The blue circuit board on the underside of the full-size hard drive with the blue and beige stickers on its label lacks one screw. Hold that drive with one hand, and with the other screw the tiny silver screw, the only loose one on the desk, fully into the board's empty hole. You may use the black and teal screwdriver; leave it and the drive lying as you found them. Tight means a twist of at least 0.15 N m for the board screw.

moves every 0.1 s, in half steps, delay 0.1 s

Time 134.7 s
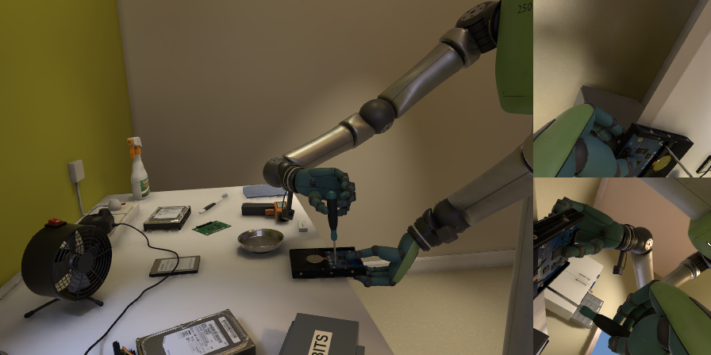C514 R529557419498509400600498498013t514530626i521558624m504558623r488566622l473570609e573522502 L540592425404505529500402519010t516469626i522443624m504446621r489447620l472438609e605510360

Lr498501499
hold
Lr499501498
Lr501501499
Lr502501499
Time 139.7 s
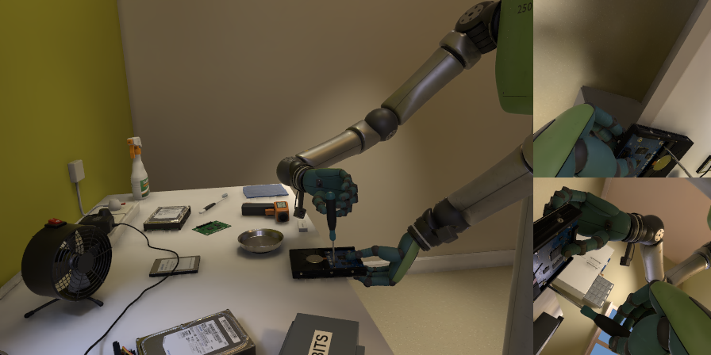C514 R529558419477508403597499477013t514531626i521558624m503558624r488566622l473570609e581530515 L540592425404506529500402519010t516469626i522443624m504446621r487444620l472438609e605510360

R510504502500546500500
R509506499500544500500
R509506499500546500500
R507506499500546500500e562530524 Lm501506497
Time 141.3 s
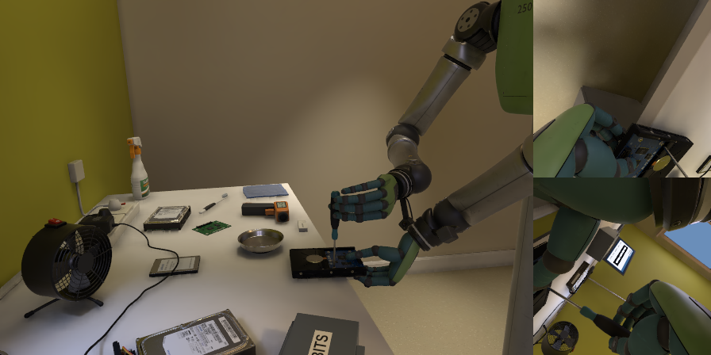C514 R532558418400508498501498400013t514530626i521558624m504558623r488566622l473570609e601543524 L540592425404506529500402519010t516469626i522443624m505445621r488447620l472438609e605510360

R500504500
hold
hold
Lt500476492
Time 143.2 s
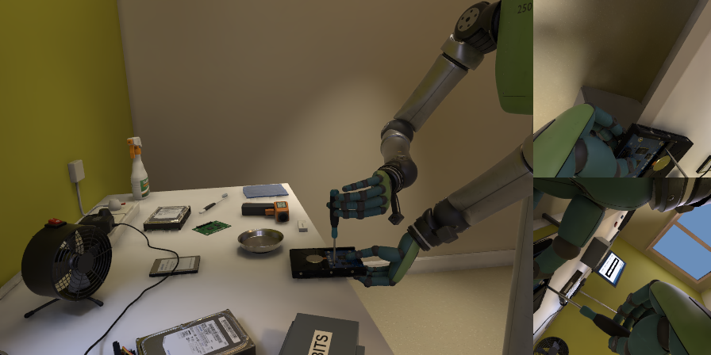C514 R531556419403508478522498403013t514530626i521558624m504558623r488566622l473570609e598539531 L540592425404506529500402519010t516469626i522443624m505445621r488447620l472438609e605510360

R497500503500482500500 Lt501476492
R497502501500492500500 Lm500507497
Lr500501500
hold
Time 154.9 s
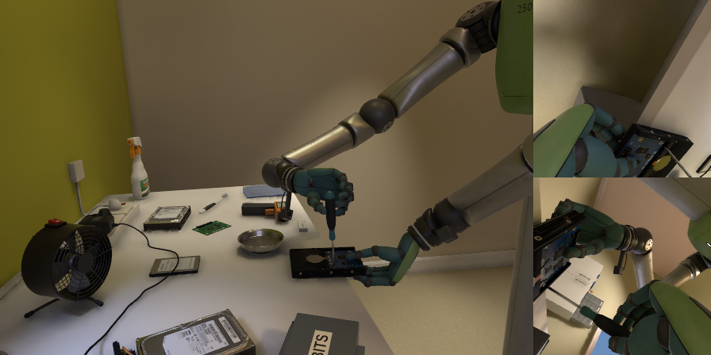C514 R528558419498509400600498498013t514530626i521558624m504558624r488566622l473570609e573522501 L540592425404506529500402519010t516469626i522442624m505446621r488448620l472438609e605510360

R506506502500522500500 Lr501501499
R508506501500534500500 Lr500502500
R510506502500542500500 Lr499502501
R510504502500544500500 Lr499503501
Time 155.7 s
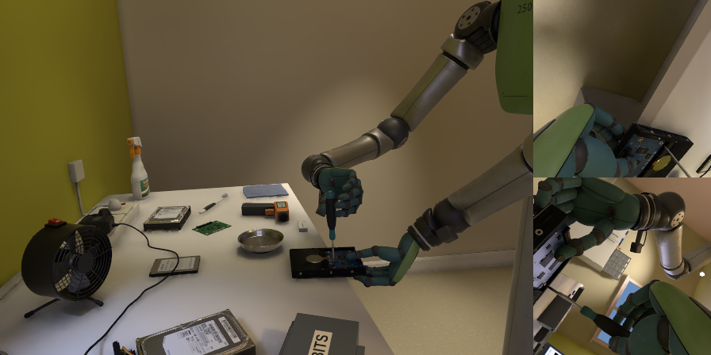C514 R529558420450509414587499450013t514531626i521558624m503558624r488566622l473570609e593538526 L540592425404506529500402519010t516469626i522442624m505446621r487448621l472438609e605510360

R508504497500544500500 Lr500497499
R509504495500546500500 Lr502498499
R509504493500546500500 Lr502500499
R508504492500546500500 Lr501501500
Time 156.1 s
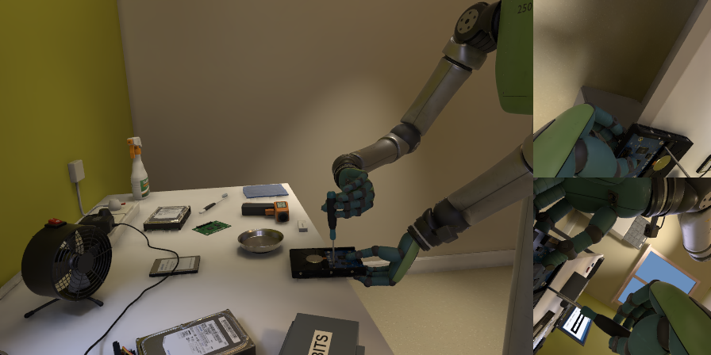C514 R530557419425509435565498424013t514530626i521558624m503558624r488566622l473570609e604543531 L540591425404505529500402519010t516469626i522442624m505445621r487446620l472438609e605510360

R508502492500542500500
R507500494499540502500e441460523 Lr500501500
R504502495499542502500e450472501
R504502495500544500500
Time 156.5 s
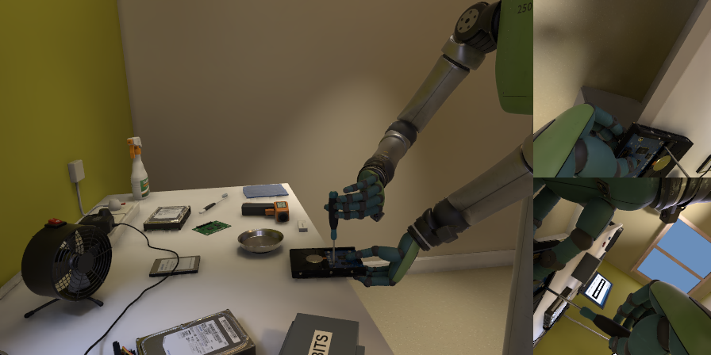C514 R531557419408508462538498408013t514530626i521558624m504558623r488566622l473570609e600539535 L540591425404506529500402519010t516469626i522442624m505446621r488447620l472438609e605510360

R505502493502544501500
R504502491502542501500 Lr499502500
R503502493500536500500
R502502496500526500500 Lr499503500
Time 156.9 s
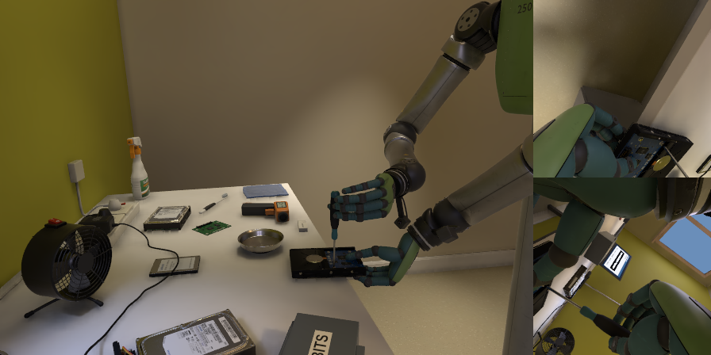C514 R531558418401508493507498400013t514530626i521558624m504558623r488566622l473570609e600542526 L540591425404506529500402519010t516469626i522442624m505446621r488447620l472438609e605510360

R498502499500514500500
R498502499 Lr501502500
Lr502502499
Lr502501498
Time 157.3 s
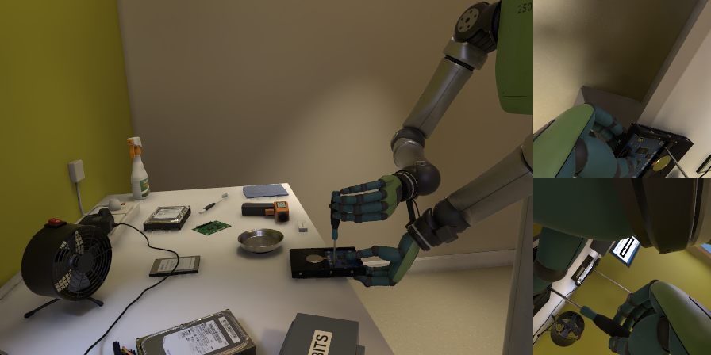C514 R532558418400508505495498400013t514530626i521558624m504558623r488566622l473570609e602545521 L540592425404506529500402519010t516469626i522442624m505446621r487448621l472438609e605510360

Lr502500498
R497502501500498500500
R499500502500492500500 Lr500501499
R498498504500488500500 Lr498501499
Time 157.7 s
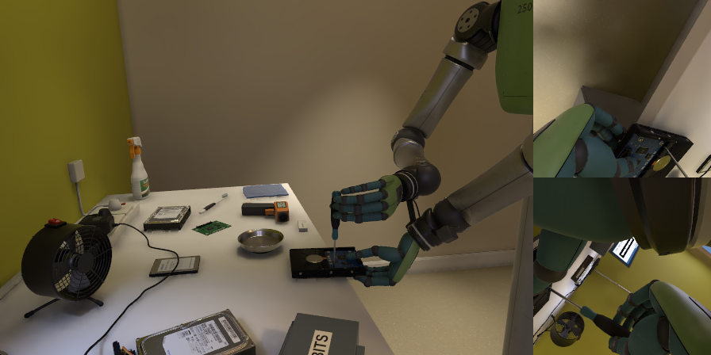C514 R532558418400508505495498400013t514530626i521558624m504558623r488566622l473570609e602545521 L540591425404506529500402519010t516469626i522442624m505446621r489447619l472438609e605510360

R497498503500484500500 Lr499502500
R496498505500478500500 Lr499502501
R497498507498466499500 Lr499503501
R494496508498458499500
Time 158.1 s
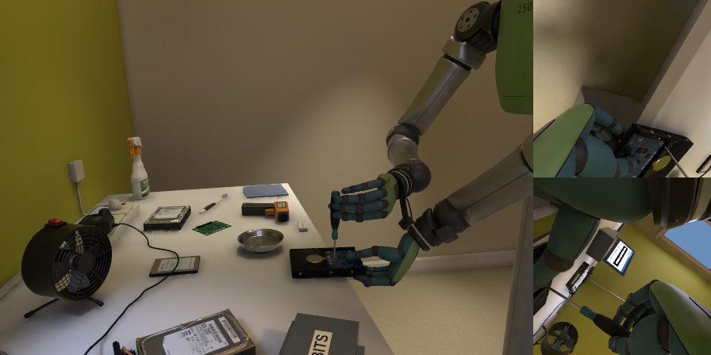C514 R531557419401508492508499400013t514530626i521558624m504558623r488566622l473570609e600542527 L540592425404506529500402519010t516469626i522442624m505446621r488448620l472438609e605510360

R494496508500454500500 Lr500502500
R496498505500454500500 Lr501501499
R495502507501458498500e565542486 Lr502501498
R494508508502464496500e549534475 Lr502499499
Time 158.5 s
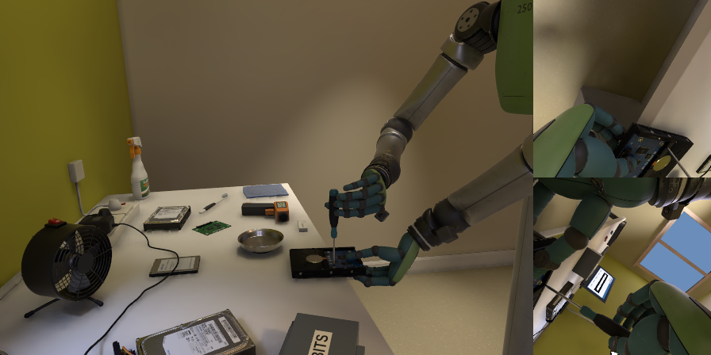C514 R531556419409507460540498408013t514530626i521558624m504558623r488566622l473570609e601540535 L540592425404506529500402519010t516469626i522442624m505446621r487448621l472438609e605510360

R493502506501460498500e514514478 Lr502499499
R493502506500456500500e481496483 Lr501499498
R491502505500452500500e459486483 Lr500501498
R491500507500452500500e446478479 Lr499501500
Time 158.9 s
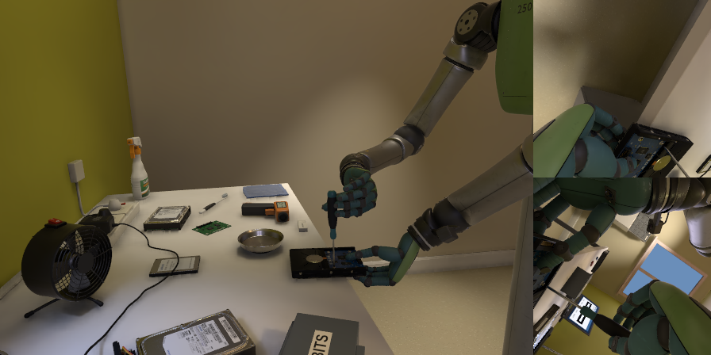C514 R530557420425509434566499425013t514530626i521558624m504558623r488566622l473570609e605544530 L540591425404506529500402519010t516469626i522442624m505446621r489447619l472438609e605510360

R491500505500452500500 Lr499501501
R490500502500452500500 Lr499503501
R491500501501452498500 Lr499504500
R491500501501452498500 Lr499504500
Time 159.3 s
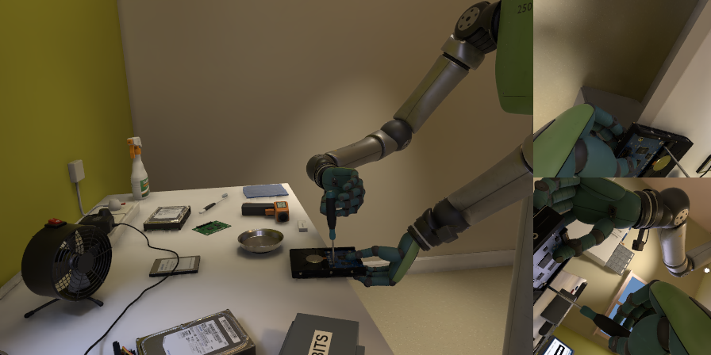C514 R529557420453508412588499453013t514530626i521558624m504558623r488566622l473570609e593538524 L540592425404506529500402519010t516469626i522442624m505446621r488447620l472438609e605510360

R489502500500452500500
R490502498502454501500 Lr501503499
R493500497503466499500 Lr502502498
R495500496503478499500 Lr502501498
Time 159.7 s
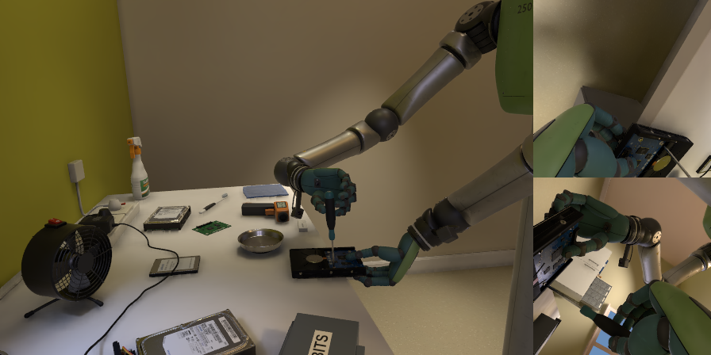C514 R528558420487508401599499487013t514530626i521558624m504558623r488566622l473570609e578527509 L540592425404506529500402519010t516469626i522442624m505446621r487448621l472438609e605510360

R499500497502488501500 Lr502499498
R500502500
hold
Lr499501500
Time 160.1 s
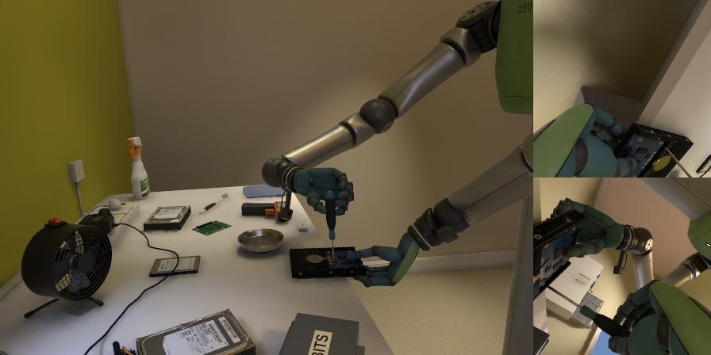C514 R528558419498509400600499498013t514530626i521558624m504558623r488566622l473570609e573522501 L540591425404506529500402519010t516469626i522442624m505446621r489447619l472438609e605510360

Lr498501501
Lr499503501
Lr499504500
R500504500 Lr500504500
R500506500
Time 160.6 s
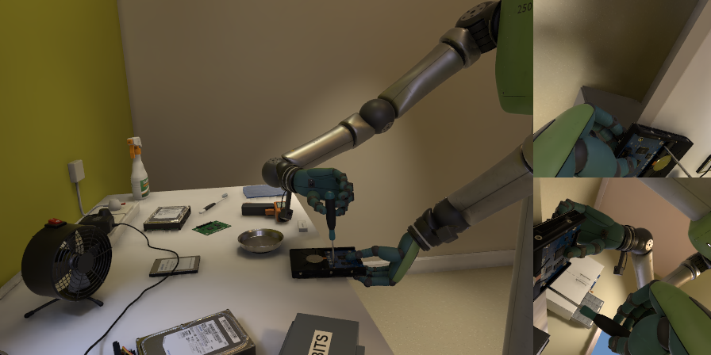C514 R528558419498509400600499498013t514530626i521558624m504558623r488566622l473570609e573522501 L540592425404506529500402519010t516469626i522442624m505446621r487448620l472438609e605510360

R501506498500506500500 Lr501502499
R503506499500512500500 Lr502501498
R506506502501522498500 Lr502498499
R507506503501534498500 Lr502497499
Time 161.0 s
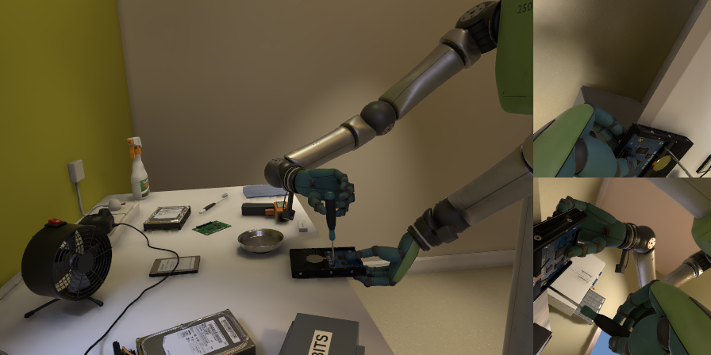C514 R528558419493508401600499493013t514530626i521558624m503558624r488566622l473570609e575524504 L540592425404506529500402519010t516469626i522442624m505446621r488448621l472438609e605510360

R509506504500542500500 Lr500498499
R510506502500544500500 Lr499500499
R511506500500544500500 Lm500508495r499502500
R509506499500546500500
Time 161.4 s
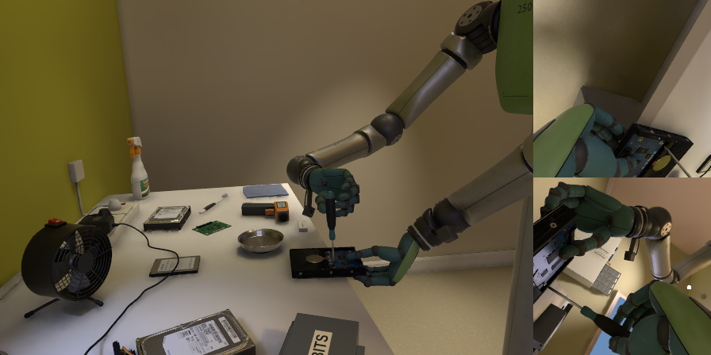C514 R529558419466509406594499466013t513530626i521558624m503558624r488566622l473570609e587534520 L540591425404506529500402519010t516469626i522442624m505446621r489446619l472438609e605510360

R509506499500546500500
R508504497500546500500 Lt500476492r499501501
R509504495500546500500 Lm501507496r499502501
R509504495500546500500
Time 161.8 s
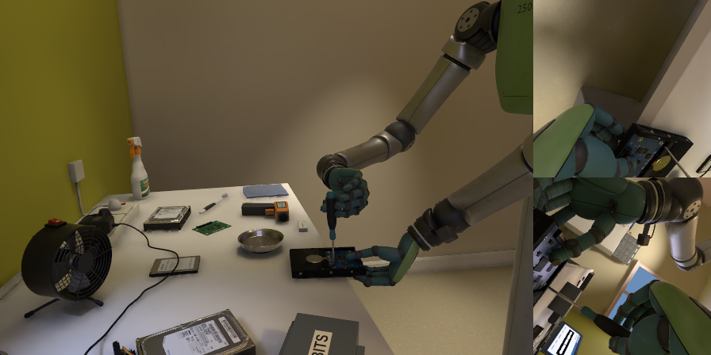C514 R530557419437508423577499437013t514530626i521558624m503558623r488566622l473570609e600541529 L540591425404505529500402519010t516469626i522442624m504446621r488447620l472438609e605510360

R509504495500546500500
R508504492500546500500 Lr501502498
R508504492500542500500 Lm500508496r501501498
R507502494499538502500 Lr502500498
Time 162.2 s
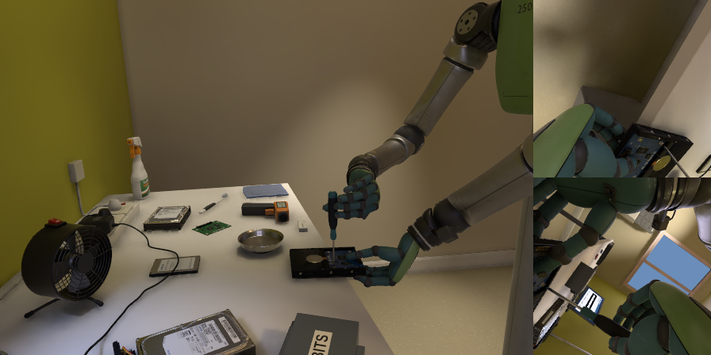C514 R530557419415509448552499415013t513530626i521558624m503558623r488566622l473570609e607544532 L540591425404505529500402519010t516469626i522442624m504445621r487448621l472438609e605510360

R503502497499538502500
R502502496500540500500
R505504493500542500500 Lm501507496r499502499
R505504493500544500500 Li499506498r499502500
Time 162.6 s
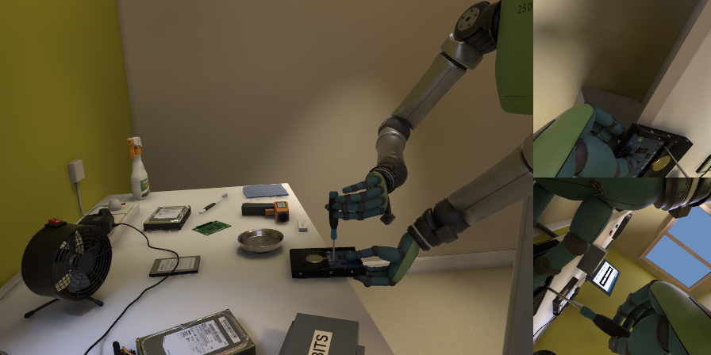C514 R531557419404508475525498403013t514530626i521558624m504558623r488566622l473570609e596538533 L540591425404505529500402519010t516469626i522442624m504446621r489447619l472438609e605510360

R503504493501540498500 Lr499503501
R500504494501528498500 Lr499504501
R501504498500518500500 Lr499503501
R500504500 Lr500502499
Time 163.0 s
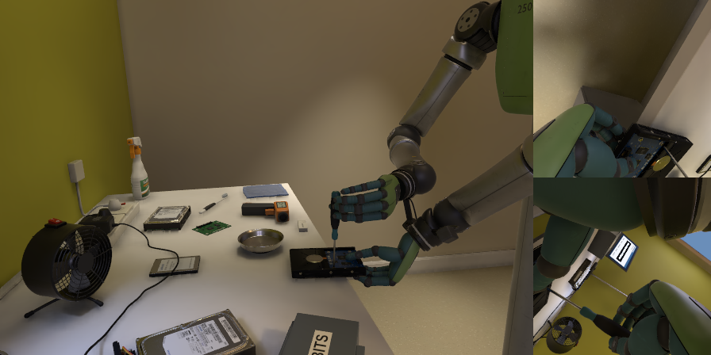C514 R531558418400509502498498400013t514530626i521558624m504558623r488566622l473570609e601543522 L540592425404505529500402519010t516469626i522442624m504446621r487448621l472438609e605510360

Lr501501498
Lr502498499
Lr501497499
R498502499500498500500 Lr502498499
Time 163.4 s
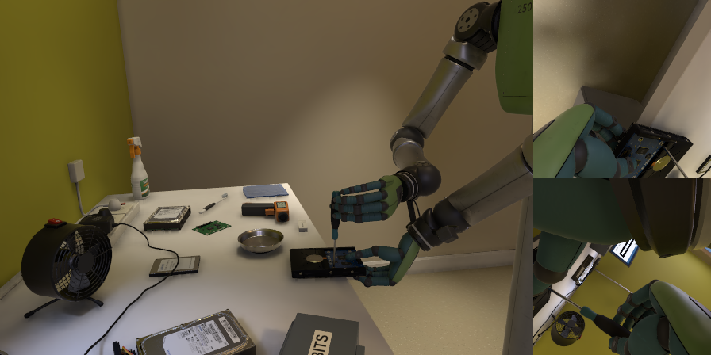C514 R532558418400508506494498400013t514530626i521558624m504558623r488566622l473570609e602544521 L540591425404505529500402519010t516469626i522442624m504446621r488447621l472438609e605510360

R499500502500494500500 Lr500500499
R498498504500488500500 Lr500502500
R497496503500486500500 Lr499502500
R496498505500482500500
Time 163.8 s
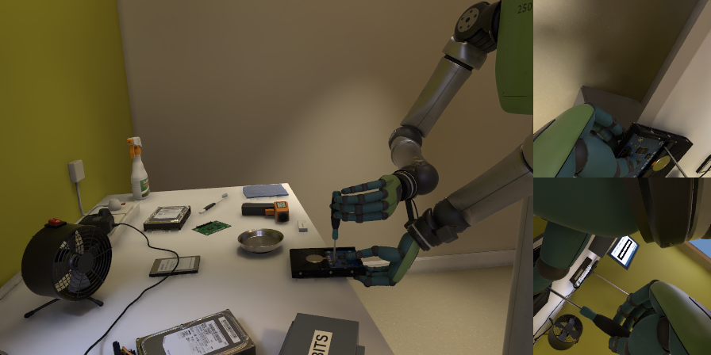C514 R532558419400508501499498400013t514530626i521558624m504558623r488566622l473570609e601543523 L540591425404505529500402519010t516469626i522442624m504445621r488446620l472438609e605510360

R496498505500470500500
R495498507500460500500 Lr500502500
R494496508498454499500 Lr500502501
R495496507498452499500 Lr500502501
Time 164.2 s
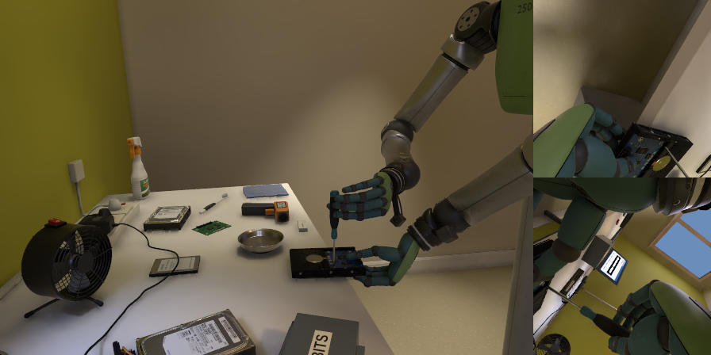C514 R531557419402508480520498402013t514530626i521558624m504558623r488566622l473570609e597539532 L540591425404505529500402519010t516469626i522442624m504445621r488447620l472438609e605510360

R495502507501458498500e563538494 Lr500502500
R495508507503466497500e563544474 Lr500502499
R495502507501464498500e532524475 Lr500501498
R492502508500458500500e495504481 Lr501499499
